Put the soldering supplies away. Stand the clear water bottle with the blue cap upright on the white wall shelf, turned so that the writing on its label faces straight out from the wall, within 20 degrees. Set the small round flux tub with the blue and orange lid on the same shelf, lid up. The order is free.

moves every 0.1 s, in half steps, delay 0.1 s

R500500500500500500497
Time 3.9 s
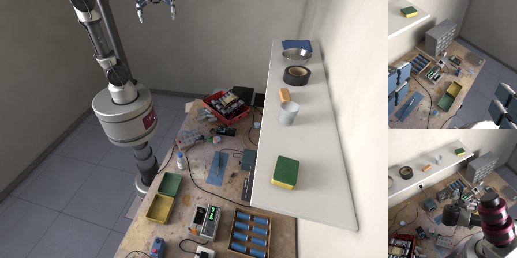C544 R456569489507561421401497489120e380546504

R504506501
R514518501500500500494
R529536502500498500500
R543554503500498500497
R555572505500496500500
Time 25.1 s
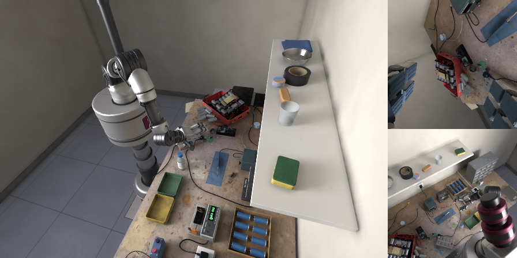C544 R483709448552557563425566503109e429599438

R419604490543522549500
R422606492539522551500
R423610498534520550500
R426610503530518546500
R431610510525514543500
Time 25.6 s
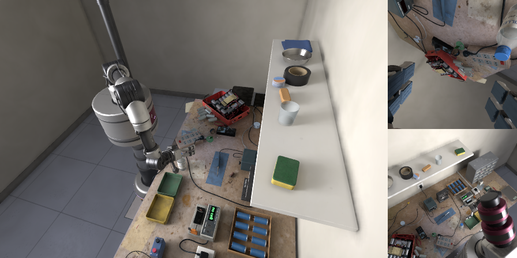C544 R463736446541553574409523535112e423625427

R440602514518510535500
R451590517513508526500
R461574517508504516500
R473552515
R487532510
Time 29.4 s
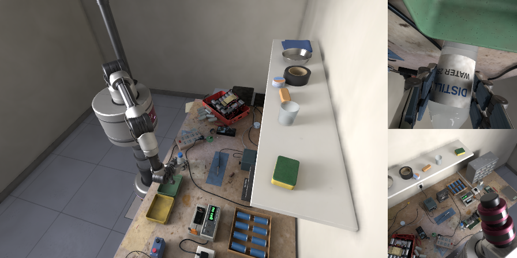C544 R456779463536553577409500542054e423666433

R504456498
R511434493500502500500
R520416488500506500500
R530402481500512500500
R540398475502518501500
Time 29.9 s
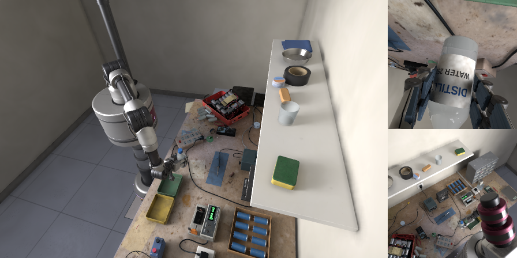C544 R459764461538554575410500545054e426648429

R549396467501524498500
R555400462501528498500
R558404459501532498500
R560406456503534500500
R560408456501536498500
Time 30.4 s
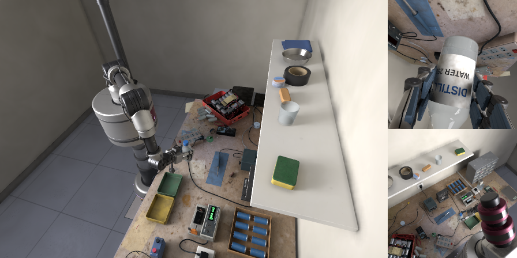C544 R472739452554554565423500564054e427623429

R560408456500536500500
R559406457500536500500
R559406457501536498500
R559406457501536498500
R559404457501538498500
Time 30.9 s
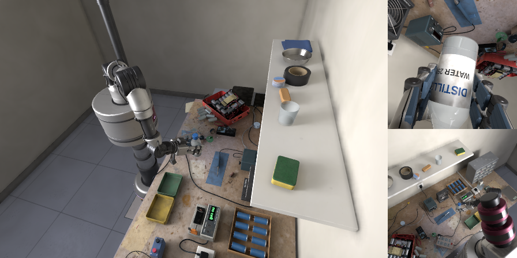C544 R487716441572553544447500585054e428602436

R558402459500538500500
R554404464500538500500
R553400462500538500500
R551400464500536500500
R551398464500536500500
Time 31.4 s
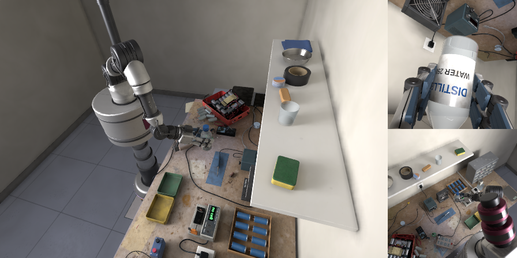C544 R501692431582554518478500598054e428581450

R553396465501536498500
R552396467500536500500
R550398468498536499500
R550396468498536499500
R549398467500536500500
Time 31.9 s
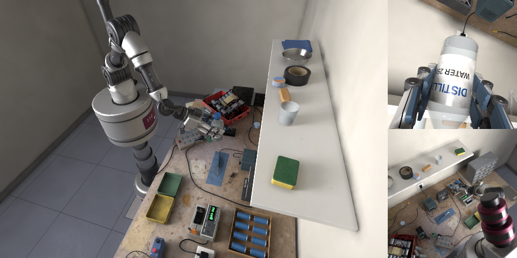C544 R514666423584554492510500600054e425566466

R551398464500538500500
R555400462500538500500
R558406462500538500500
R561410459500540500500
R564420454500540500500
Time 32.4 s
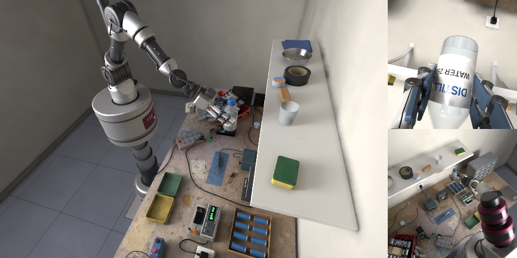C544 R528642414576554465541500591054e425561477

R568428449500540500500
R570442443498538499500
R571454439498536499500
R568468436498532499500
R564482438498526499500
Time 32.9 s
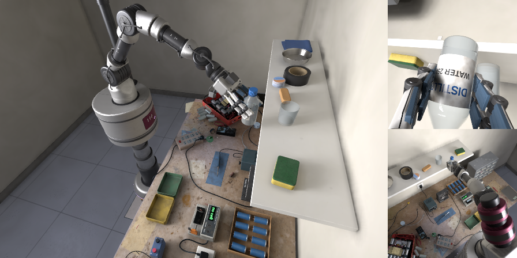C544 R544627401560555442569500572054e439570476

R559494442497518500500
R552502444497514500500
R544506451496508499500
R537510456496506499500
R530510462
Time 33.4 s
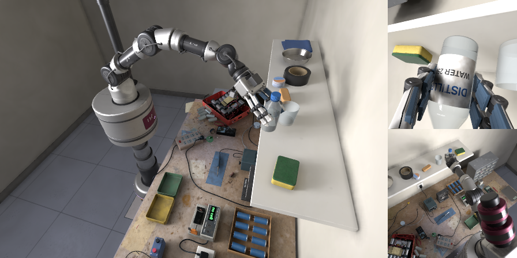C544 R558626388552554434578500562054e453591469

R524508470498500499500
R515506478
R507504488
R504502495498500499500
hold
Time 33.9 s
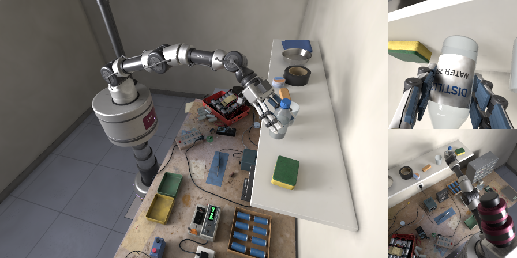C544 R562628382552553433579500562054e458604466

hold
hold
R500508497
R499516494
R499522494
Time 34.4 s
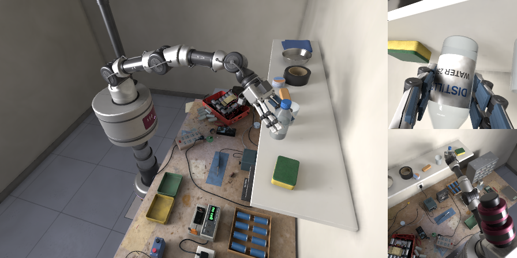C544 R562629382552553433579500561054e458605465

R499518494
R500512497
R498506499
R500502500
hold
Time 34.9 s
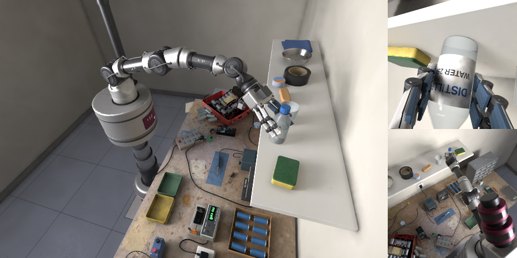C544 R562633381552553433579500561054e458605465

hold
R500502500500500500520
hold
hold
hold
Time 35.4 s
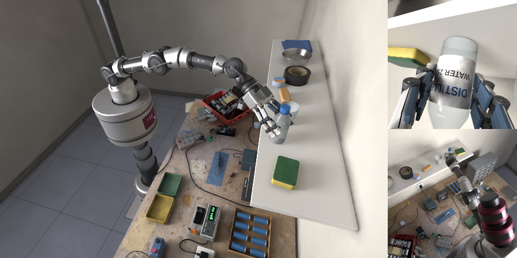C544 R562633381552553433579500561065e458605465

hold
hold
R499500502
R496498505
R491492511
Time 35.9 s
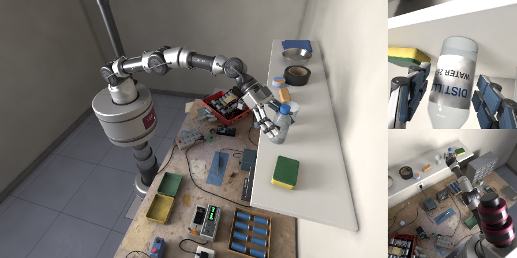C544 R562633381552553433579500561075e457603465

R485488519
R476480530
R468478541
R458472553
R450472563
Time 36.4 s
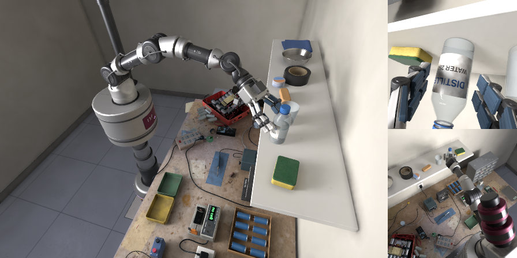C544 R557629388552553433579500562075e450585471

R444470571500500500540
R443474572502500501540
R447480568502500501540
R455488557502500501540
R468496544502502501535
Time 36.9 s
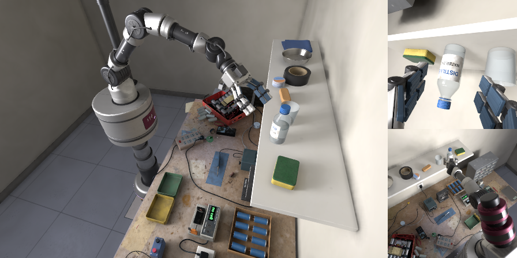C544 R543622405553552433579500562089e437566483

R479500527
R489502514
hold
R499502502500500500500
hold
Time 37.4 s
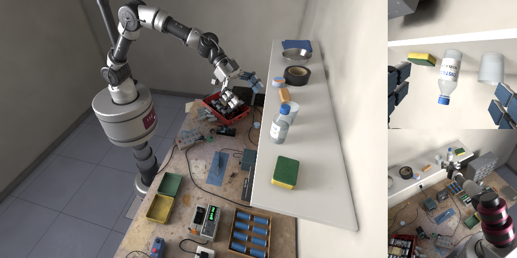C544 R539622410552553433579500561120e434564485

hold
hold
hold
hold
hold
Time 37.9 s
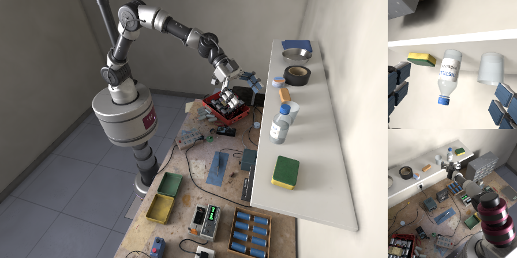C544 R539622410552553433579500561120e434564485

hold
hold
hold
hold
hold
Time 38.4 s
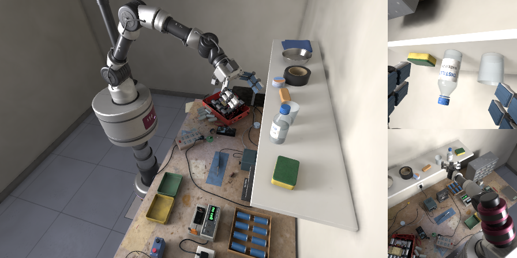C544 R539622410552553433579500561120e434564485

done
